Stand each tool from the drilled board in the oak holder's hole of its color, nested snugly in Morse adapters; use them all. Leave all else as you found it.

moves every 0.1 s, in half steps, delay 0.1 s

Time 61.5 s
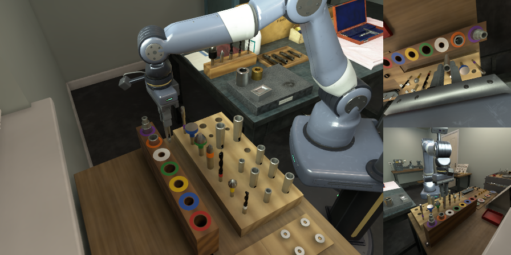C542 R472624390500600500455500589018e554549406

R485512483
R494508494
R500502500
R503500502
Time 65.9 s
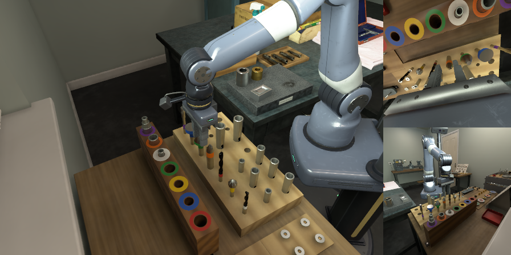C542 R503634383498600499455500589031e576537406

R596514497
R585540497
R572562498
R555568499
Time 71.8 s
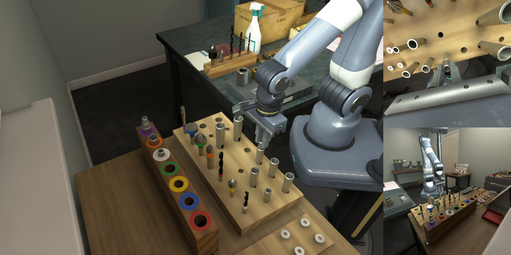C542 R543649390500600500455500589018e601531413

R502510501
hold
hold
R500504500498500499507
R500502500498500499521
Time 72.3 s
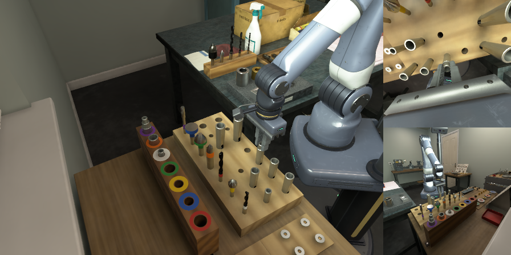C542 R543650390499600500455500589018e599531412

hold
R501498503
hold
hold
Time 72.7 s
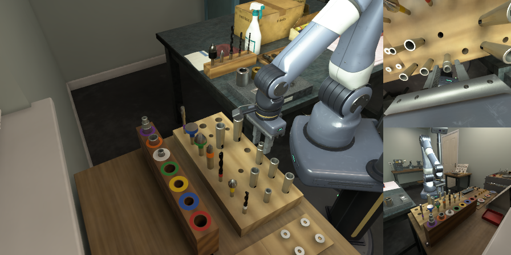C542 R543651390499600499455501589039e599532412

R500510500
R500522500
R502522501
R502514501
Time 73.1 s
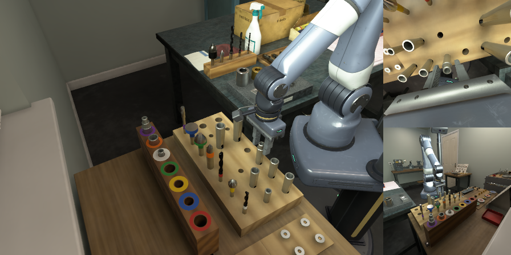C542 R543653390499600499455501589039e597532412

R502508501
hold
hold
R501498503500500500474
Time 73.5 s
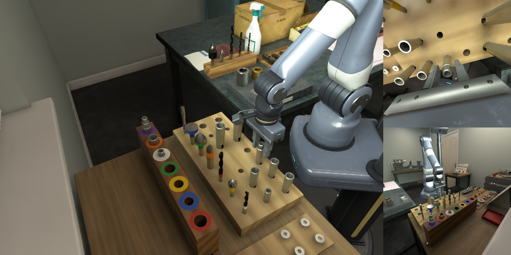C542 R543655390499600499455501589039e595532411

hold
hold
R500500500
hold
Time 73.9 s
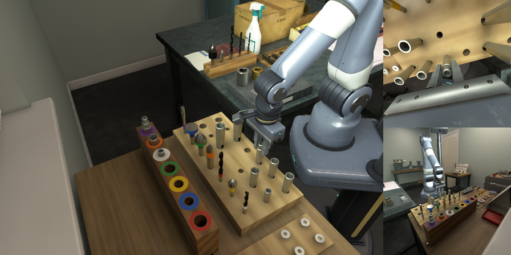C542 R543655390499600499455501589024e595532411

hold
hold
hold
R500484500
R500462500
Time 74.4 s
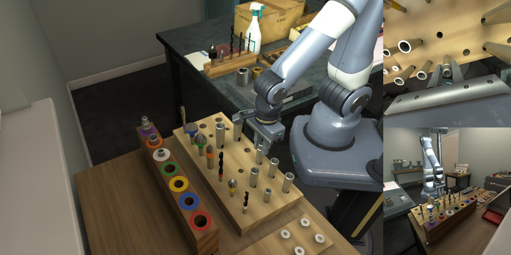C542 R543655390500600499455500589024e595532411

R501434503
R498412506
R490406520
R481412538
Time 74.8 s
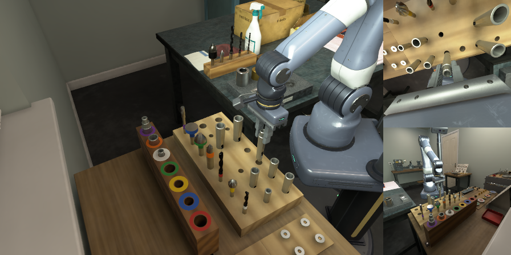C542 R543640391499600499455501589024e606531415

R473422554
R469430563502500501500
R464436567
R463442569
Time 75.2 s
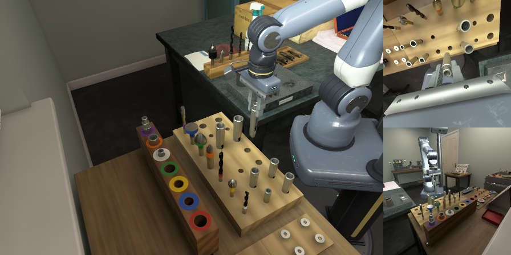C542 R536622404499600499455501589024e614531417

R466460566
R471480557
R478496543
R488504526
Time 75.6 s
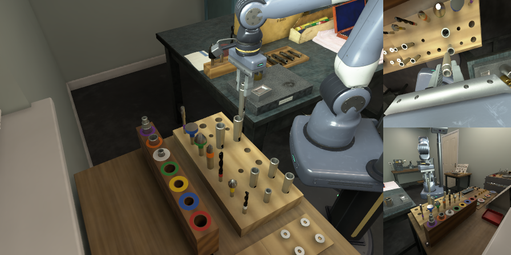C542 R530616415499600499455501589024e612531416

R495506511
R498504503
hold
R502500501
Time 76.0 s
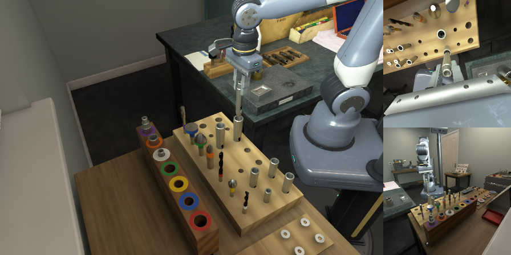C542 R529618418499600499455500589024e610531416

hold
hold
hold
R502502501
R503506502
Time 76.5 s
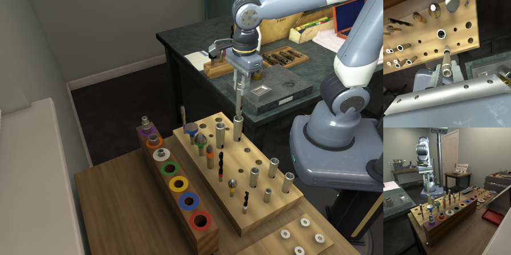C542 R529618418499600499455500589024e610531416

R502512501
R502518501
R500530500
R499542502
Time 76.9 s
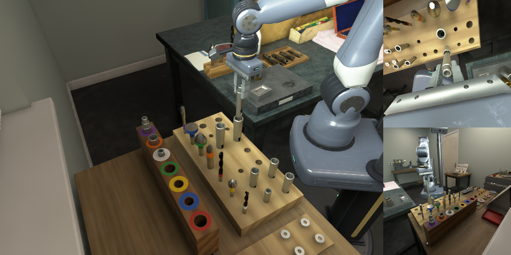C542 R530623418499600499455500589024e608531416

R499558502
R500568500
R500570500
R500560500
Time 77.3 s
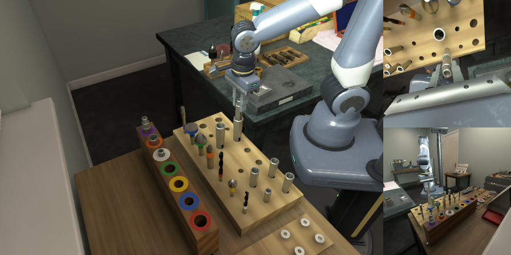C542 R529636418499600499455500589024e603531416

R501540503
R502522501
R500508500
hold
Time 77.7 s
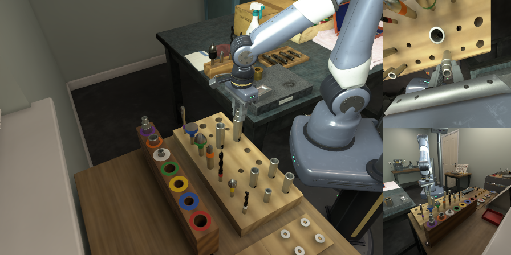C542 R529644418499600499455500589024e596532416

hold
R502500501500500500507
R501500503500500500523
hold
hold
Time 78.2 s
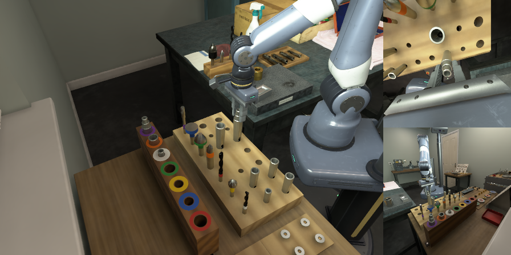C542 R529644418499600499455500589033e596532416

hold
R500500500
R500512500
R500522500
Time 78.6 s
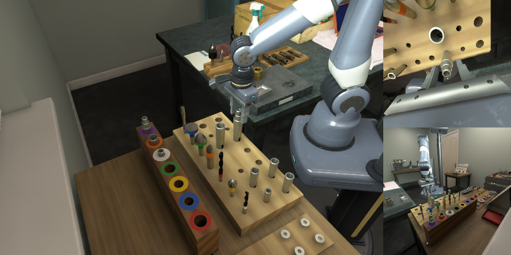C542 R529644418499600499455500589047e595532416

R502524501
R502520501
R500510500
hold
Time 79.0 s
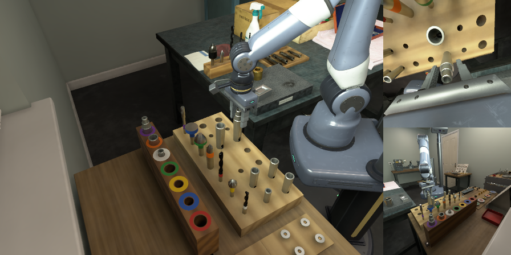C542 R529649418499600499455500589047e592532416

R502500501
R502500501500500500474
hold
hold
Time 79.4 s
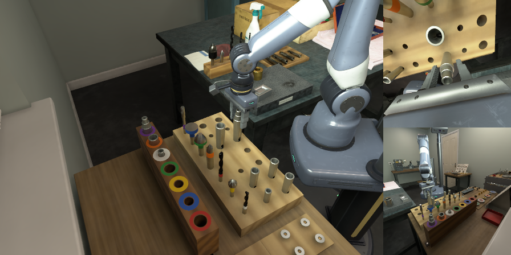C542 R529649418499600500455500589042e591532416

hold
hold
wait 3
R500478500
R500454500
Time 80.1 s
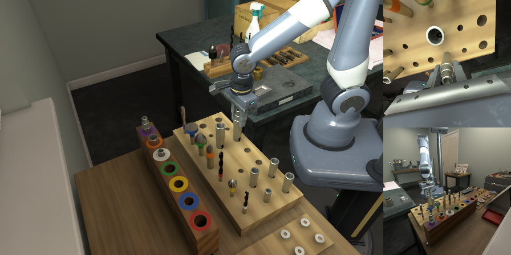C542 R529649418499600500455500589032e591532416

R500422500
R498398496
R488398474
R481412448
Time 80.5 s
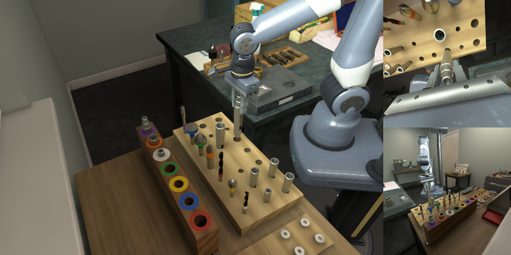C542 R528629415499600499455500589032e603531416

R472428428
R469434419
R466436415
R468438416
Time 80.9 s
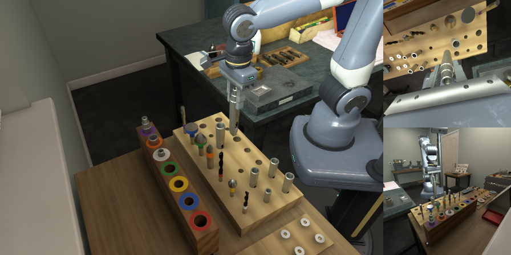C542 R522615398500600500455500589032e601531415

R468440416
R466442415
R465456409
R463476405
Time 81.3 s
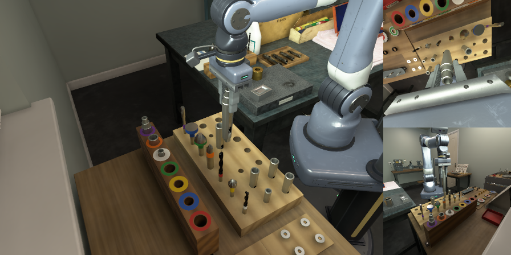C542 R514604379500600500455500589032e592532410

R462494403
R463506401
R465516402
R464522407
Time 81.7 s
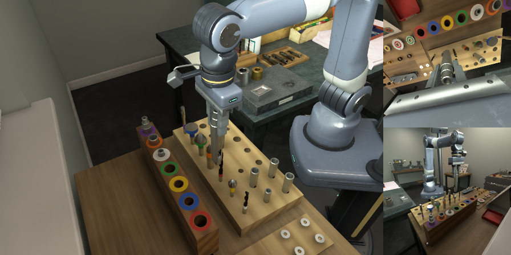C542 R507605360500600500455500589032e582536402

R463526405
R465526409
R470526420499500502500
R475524435
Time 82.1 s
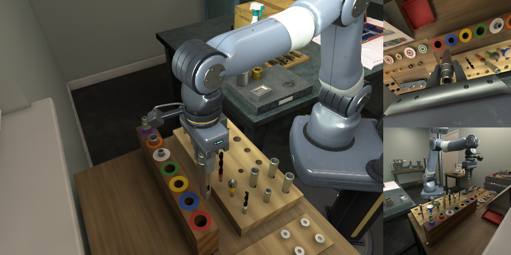C542 R498612339500600500455500589032e569544390

R485520457
R493514477
R497506493
R500502500
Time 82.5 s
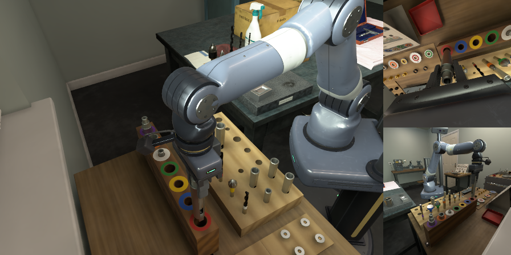C542 R495617330499600500455500589032e563550382

hold
hold
R502494504
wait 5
R503494502
hold
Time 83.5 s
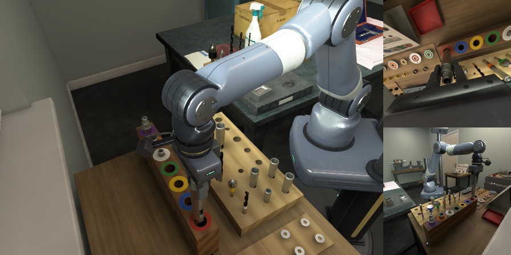C542 R495618331499600500455500589032e563550382

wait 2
R505494503
R508498503
R508500503
R503502502
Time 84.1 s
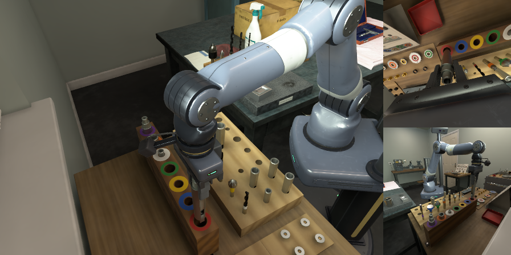C542 R496618331499600499455500589032e563550382

R502504501
R502512501
R503532502
R502554501
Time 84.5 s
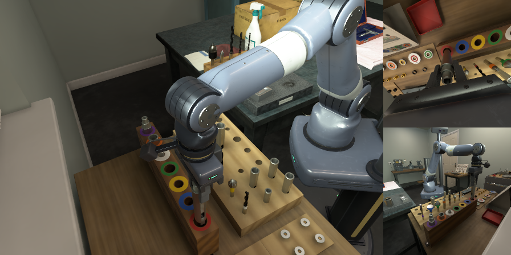C542 R496621330499600499455500589032e563550382

R502574501
R501582503
R501580503
R502572501
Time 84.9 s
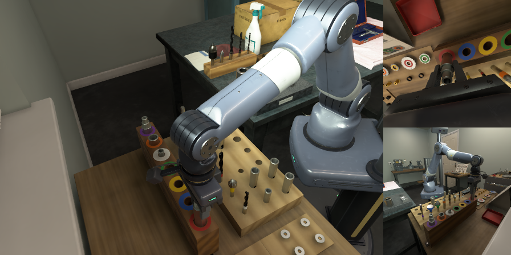C542 R496641331499600499455500589032e560553380

R502550501
R502522501
R503504502
hold
